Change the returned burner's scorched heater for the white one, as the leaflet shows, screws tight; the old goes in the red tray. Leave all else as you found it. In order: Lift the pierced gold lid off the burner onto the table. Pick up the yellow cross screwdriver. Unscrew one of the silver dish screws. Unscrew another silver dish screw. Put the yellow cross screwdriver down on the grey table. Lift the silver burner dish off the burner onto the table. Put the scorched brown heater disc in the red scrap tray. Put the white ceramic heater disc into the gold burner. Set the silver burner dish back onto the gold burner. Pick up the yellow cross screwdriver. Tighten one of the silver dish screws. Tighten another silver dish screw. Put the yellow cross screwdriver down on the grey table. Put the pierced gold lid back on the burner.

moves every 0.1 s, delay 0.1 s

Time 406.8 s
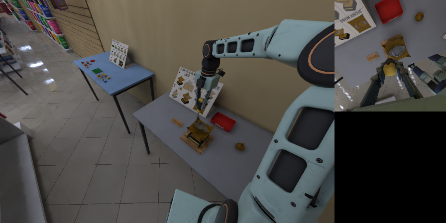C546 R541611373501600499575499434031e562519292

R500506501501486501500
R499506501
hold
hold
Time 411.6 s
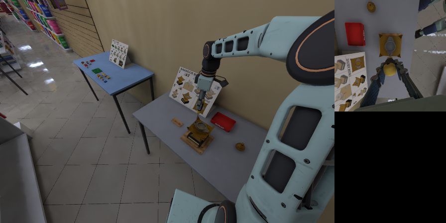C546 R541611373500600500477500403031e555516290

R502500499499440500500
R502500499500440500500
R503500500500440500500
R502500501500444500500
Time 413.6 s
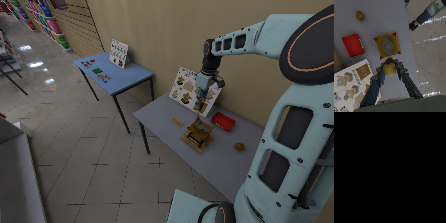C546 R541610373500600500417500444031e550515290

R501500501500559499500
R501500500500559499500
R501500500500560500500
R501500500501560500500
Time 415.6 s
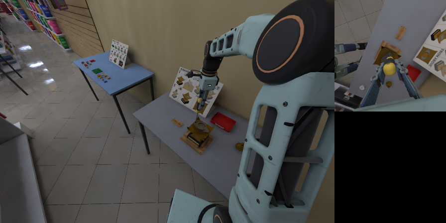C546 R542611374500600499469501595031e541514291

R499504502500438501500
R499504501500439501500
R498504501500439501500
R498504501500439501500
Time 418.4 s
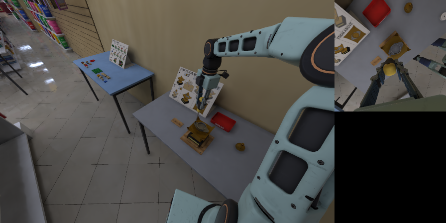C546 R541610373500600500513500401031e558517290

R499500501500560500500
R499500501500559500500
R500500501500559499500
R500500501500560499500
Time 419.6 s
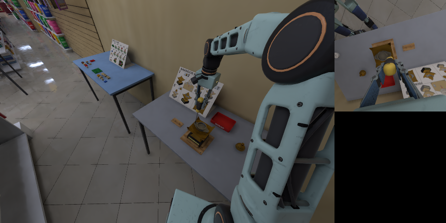C546 R541610374500600500443500582031e543514290

R501500500500560500500
R501500499500559500500
R500500499500559499500
R500500499500559499500
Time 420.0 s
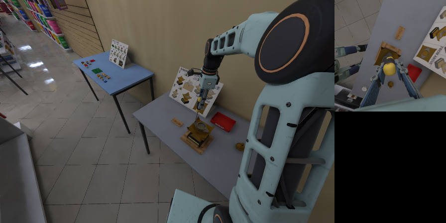C546 R542610373500600500528500596031e540514290

R500501499500555499500
R500504499500534500500
R500507499500508500500
R500506500500477500500
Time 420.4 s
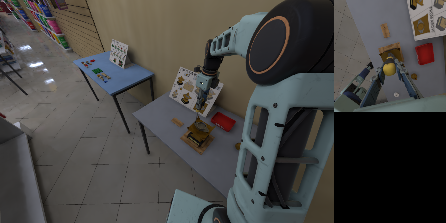C546 R542611373500600500571500570031e537514290

R500505501500453500500
R500505502500441501500
R500504502500439501500
R500504501500438501500
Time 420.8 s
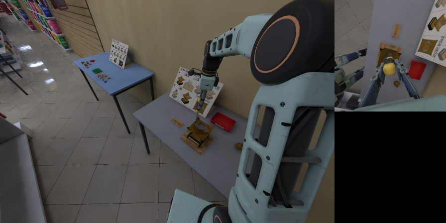C546 R542611374500600499501501600031e540514291

R499504501500439501500
R499504501500439501500
R499504501500439501500
R499504501500440501500
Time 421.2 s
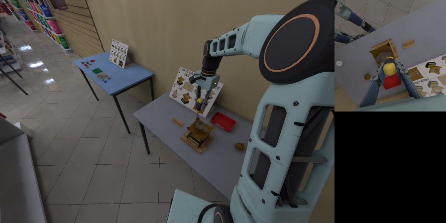C546 R541611374501600499423501564031e544515291

R499504501500439501500e515501500
R499504501500439501500
R499504500500439502500
R499504500500439502500
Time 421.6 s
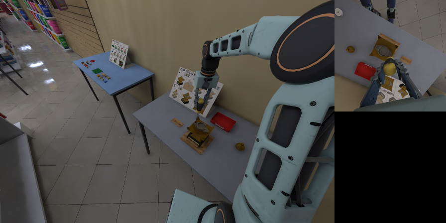C546 R541611373501600499405501469031e549516291

R499504499501438502500
R499504499500439502500
R499504499500439502500
R500504499500439501500
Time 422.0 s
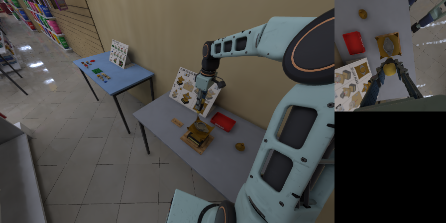C546 R541611373501600500455500411031e554516291

R500503499500439501500
R501503499500439501500
R501503500499439501500
R502503500500439501500e521508502
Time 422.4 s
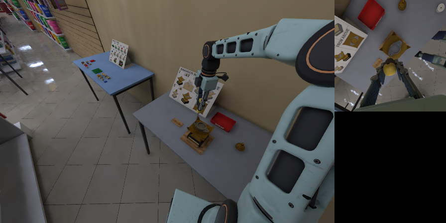C546 R541611373501600500541500409031e560518291

R502503500500443501500
R502503500500463501500
R501503500500485501500
hold
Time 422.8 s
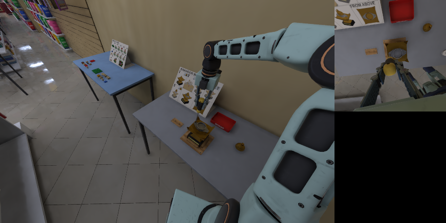C546 R542611372500600500583500444031e566520291

hold
R499499500500502500500
R499495500500509500500
R499494500500529500500
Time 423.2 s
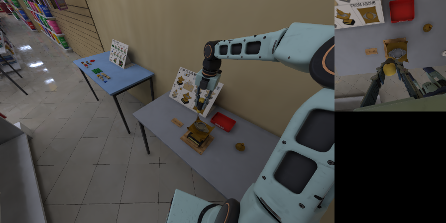C546 R542611372500600500579500439031e565519290

R499495500500548500500
R499498501500557499500
R499499501500559499500
R499500501500559499500
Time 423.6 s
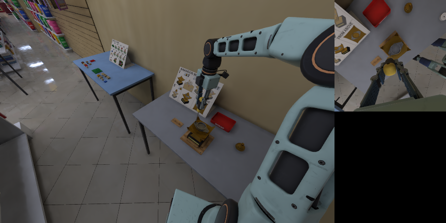C546 R541610372500600500512500401031e558517290

R500500501500559500500
R500500501500559500500
R500500501500559499500
R499500501500559499500
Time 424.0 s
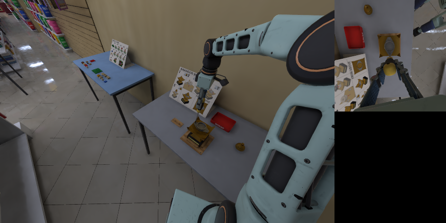C546 R541610373500600500423500436031e552515290

R500500501500560499500
R501500501500559499500
R501500501501559500500
R500500501501559500500
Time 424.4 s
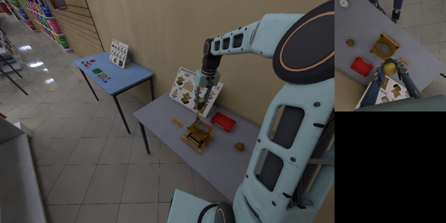C546 R541610373500600500400500508031e547515290

R501500500500559500500e494500500
R501500500500560499500
R501500500500560499500
R500500500500559500500
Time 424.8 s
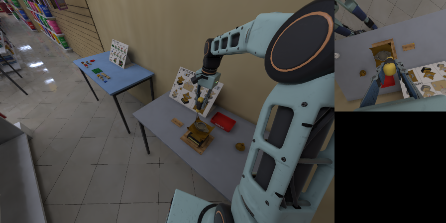C546 R541610374500600500453500588031e544514290

R501500499500559500500
R501500499500558499500
R500500499500560499500
R500500499501560499500
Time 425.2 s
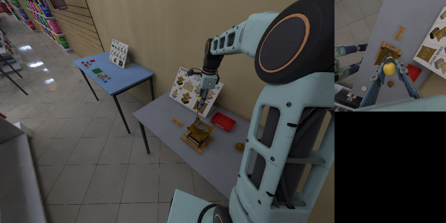C546 R542610373500600499528501596031e540514290

R501501499501555499500
R500504499500535500500
R500507500500509500500
R500506501500477500500
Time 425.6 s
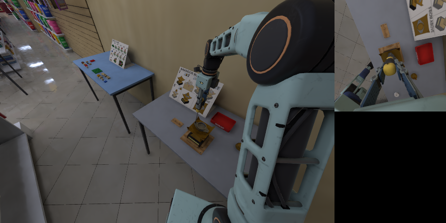C546 R542611373500600500572500570031e537514290

R500505501500452500500
R500504502500441501500
R500504501500439501500
R500504501500439501500
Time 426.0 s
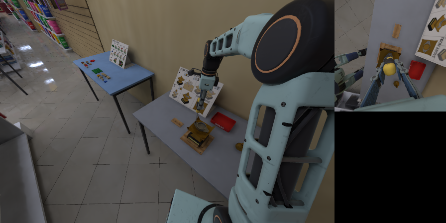C546 R542611373500600500502500600031e540514291

R499504501500439501500e514501501
R499504502500439501500
R499504501500438501500
R499504501500439501500
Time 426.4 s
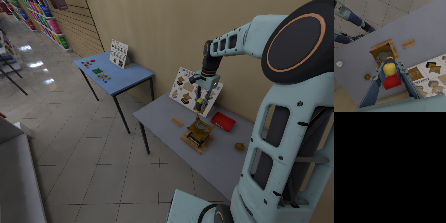C546 R541611374501600499416501555031e545515291

R499504501500440501500
R499503500500439501500
R499503500500439502500
R499503500500439502500
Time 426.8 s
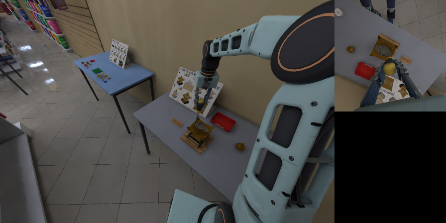C546 R541611373501600499402501480031e549515291

R499503500500438502500
R499503499500439501500
R499503499500439502500
R500503499500438502500e518504499
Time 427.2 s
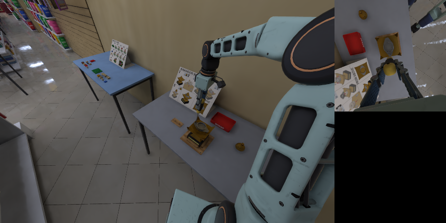C546 R541611373501600500465500406031e554516291

R500503499500439502500
R501503499500439502500
R501503500500438501500
R501503500499439501500
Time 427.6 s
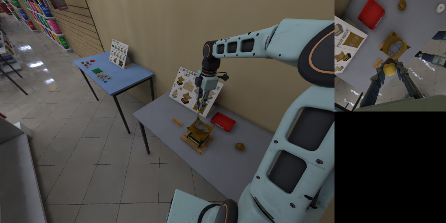C546 R541611373501600500552500415031e561518291

R501503500499443501500
R501503500500464501500
R501503499500486501500
hold
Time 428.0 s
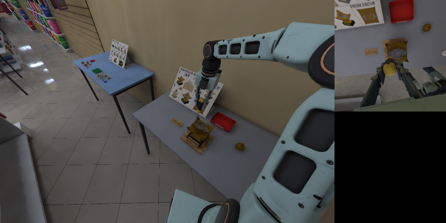C546 R542611373500600500583500444031e565520291

hold
R500499500500502500500
R500495500500509500500
R499494500500528500500
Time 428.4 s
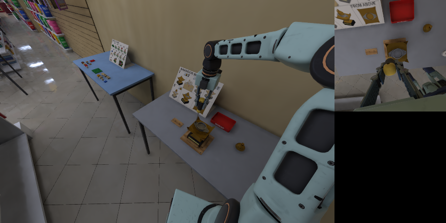C546 R542610372500600500576500435031e565519290

R499495501500548500500
R499498501500558500500
R499499500500559500500e488496500
R499500500500559499500
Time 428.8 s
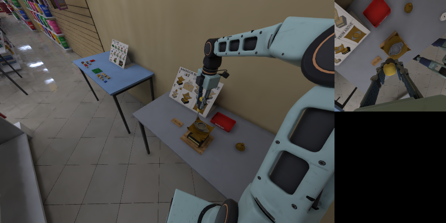C546 R541609372500600500513500401031e559517290

R500500500500559499500
R499500501500559500500
R499500501500560500500
R499500501500560500500
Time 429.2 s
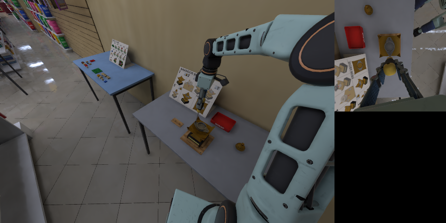C546 R541609373500600500431500428031e553515290

R499500501500559499500
R500500501500559499500
R500500501500559500500
R501500501500559500500
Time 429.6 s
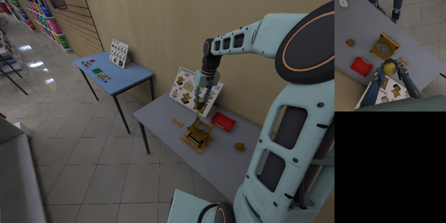C546 R541610373500600500400500508031e548515290

R501500501500559499500
R500500500500559499500
R500500500501560499500
R501500500501559499500
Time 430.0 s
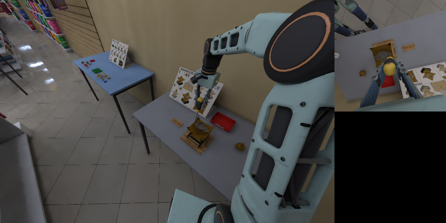C546 R541610374500600500453500588031e543514290

R501500500500559500500e495500500
R501500500500560500500
R502500499500559500500
R500500499500559499500
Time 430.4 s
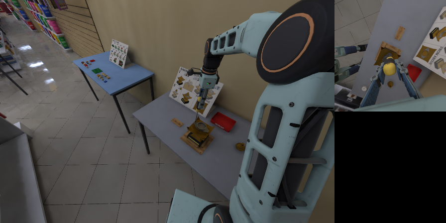C546 R541610373500600500528500596031e540514290

R500501499500556499500
R500504500500535499500
R501507500500508500500
R500506500500477500500
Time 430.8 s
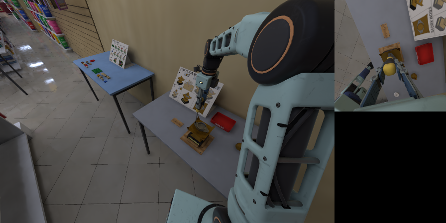C546 R542611373500600499571500570031e538514291

R500505501500453501500
R499504501500442501500
R499504501500439501500
R499504501500438501500
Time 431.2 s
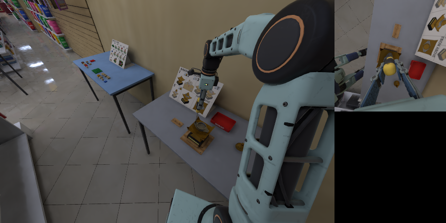C546 R541611374501600500490501600031e541514291

R499504501500439501500
R499504501500439501500
R499504501500438502500
R499503501500438502500e515501500
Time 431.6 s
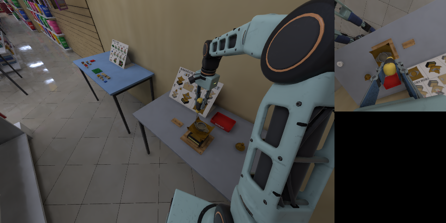C546 R541611374501600499423501564031e545515291

R499503500500439502500
R499503500500439502500
R499503500500439501500
R499503499500439501500
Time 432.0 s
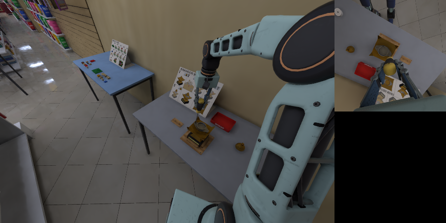C546 R541611373501600499402501479031e550515291

R500503499500439502500
R500503499500438502500
R500503499500439502500
R500503499500439501500e518505500
